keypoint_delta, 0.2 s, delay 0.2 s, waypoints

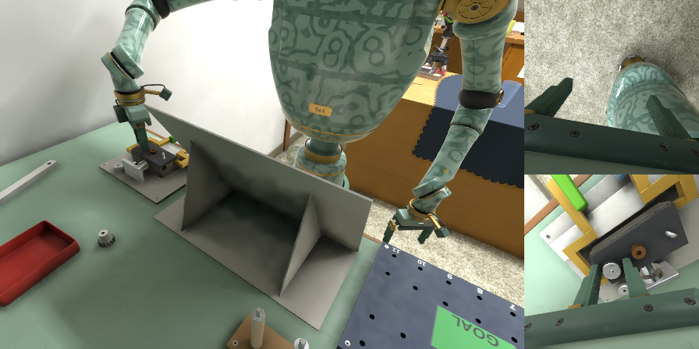R -315 411 656, -1 100 0, 57 0 -82, 33. L 492 691 571, 0 100 0, -100 0 -6, 110. Base. Camera 1277, 3 61 79, 100 -4 0

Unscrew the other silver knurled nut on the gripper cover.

R500501500546500507454499493 L500500500 B500500500
